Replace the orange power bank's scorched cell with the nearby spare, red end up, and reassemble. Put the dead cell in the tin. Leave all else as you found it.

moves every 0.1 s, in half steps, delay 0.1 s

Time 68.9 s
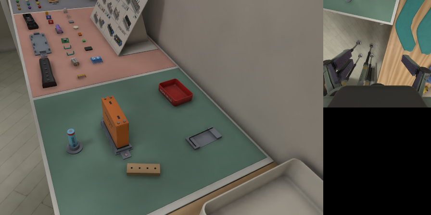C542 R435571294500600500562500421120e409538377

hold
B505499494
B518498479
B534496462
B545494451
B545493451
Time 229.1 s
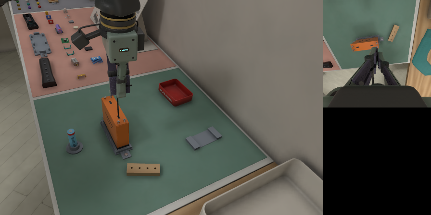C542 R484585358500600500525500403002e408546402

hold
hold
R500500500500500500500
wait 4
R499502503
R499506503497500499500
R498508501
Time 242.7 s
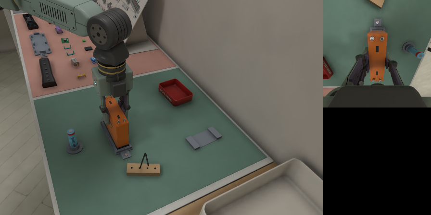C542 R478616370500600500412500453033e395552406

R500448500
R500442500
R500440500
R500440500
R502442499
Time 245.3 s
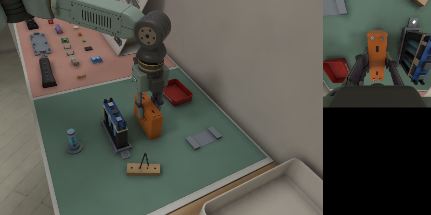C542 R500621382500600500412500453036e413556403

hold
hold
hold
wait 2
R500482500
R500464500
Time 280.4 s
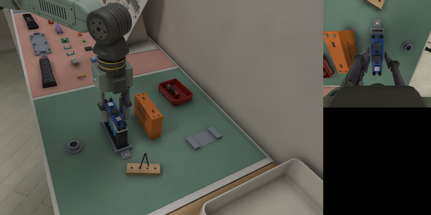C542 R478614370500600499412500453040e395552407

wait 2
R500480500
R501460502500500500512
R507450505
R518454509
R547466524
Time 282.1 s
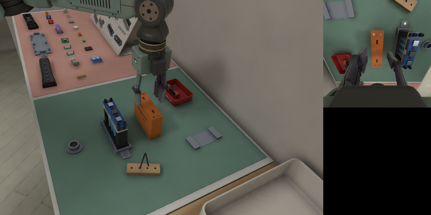C542 R500608382500600500412500453052e412552403

hold
R500514500
R500530500
R500542500
R500542500
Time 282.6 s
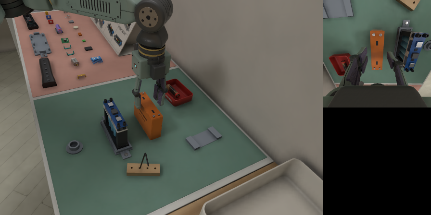C542 R500612382500600500412500453052e412553403

R500534500
R500526500
R500520500
R500518500
R500512500
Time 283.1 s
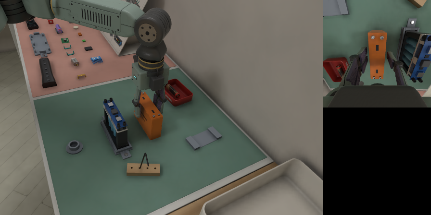C542 R500620382500600500412500453052e412557404

hold
hold
R500498500500500500460
R500498500500500500460
R500500500500500500460
R500500500500500500460
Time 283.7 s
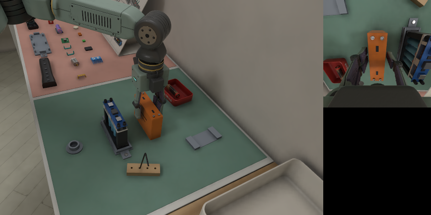C542 R500621382500600500412500453047e413557404

R500500500500500500460
hold
hold
hold
hold
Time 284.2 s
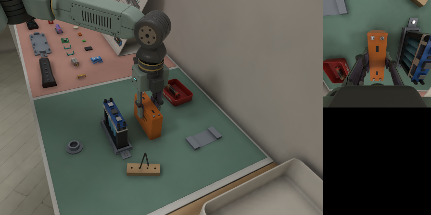C542 R500621382500600500412500453033e413557404

hold
R500486500
R500472500
R497458499
R492450497
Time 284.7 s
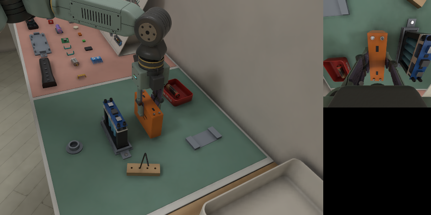C542 R500618382500600500412500453033e412556404

R480434490
R467422483
R457418476
R449424473e463466498
R446432471
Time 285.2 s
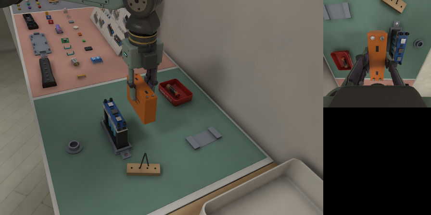C542 R494600378501600500412501453033e407546403

R443440470
R447462472
R456488479
R473516486
R488532493
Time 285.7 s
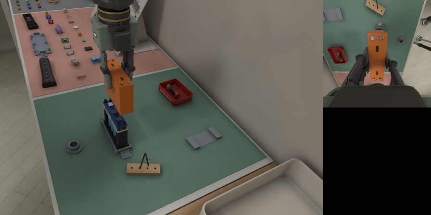C542 R480588371501600501412501453033e396540402

R495534498
R497528499
R500516500
hold
hold
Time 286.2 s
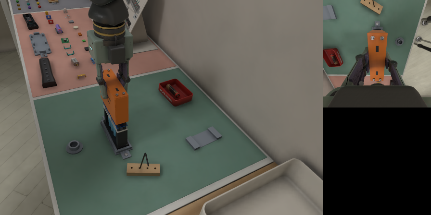C542 R478595370500600500412500453033e395543404

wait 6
R500502500
R500506500
R500508500
R500510500
R500512500
R500512500
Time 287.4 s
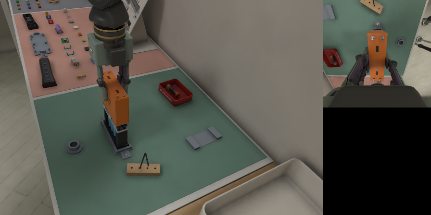C542 R478596370500600500412500453033e395543404

R500512500
R500510500
R500506500
R500502500
hold
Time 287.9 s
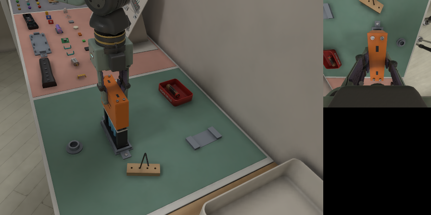C542 R478599370500600500412500453033e395544404

hold
R500506500
R500514500
R500516500
R500514500e504514505
Re502510504
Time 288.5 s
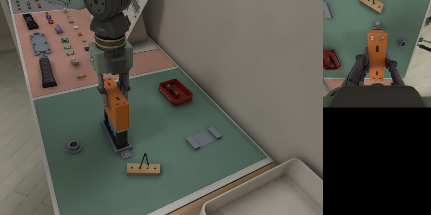C542 R478602370500600500412500453033e395545404

hold
hold
hold
hold
R500506500
R500514500
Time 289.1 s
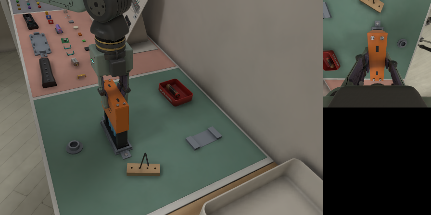C542 R478603370500600500412500453033e395547405

R500518500
R500516500
R500520500
R500526500
R500532500
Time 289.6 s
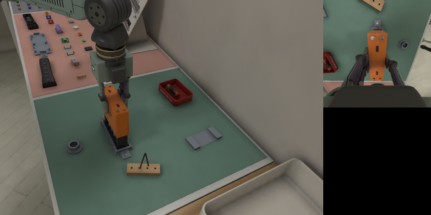C542 R478608370500600500412500453033e395549406

R500530500
R500526500
R500520500
R500512500
R500506500
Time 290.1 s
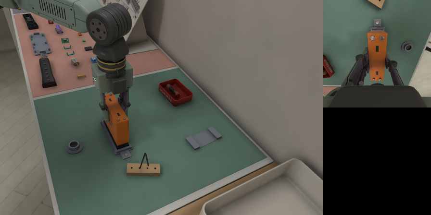C542 R478615370500600500412500453033e395552406

R500504500
hold
hold
R500500500
hold
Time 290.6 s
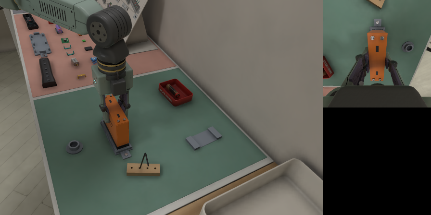C542 R478616370500600500412500453033e395552406

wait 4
R500504500
R500508500
hold
R500502500
hold
hold
R500502500500500500517
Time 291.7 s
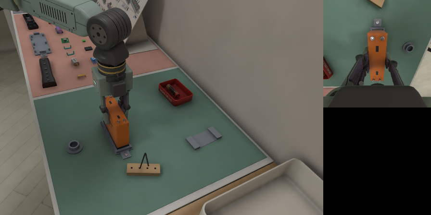C542 R478617370500600500412500453033e395553407

hold
hold
hold
hold
hold
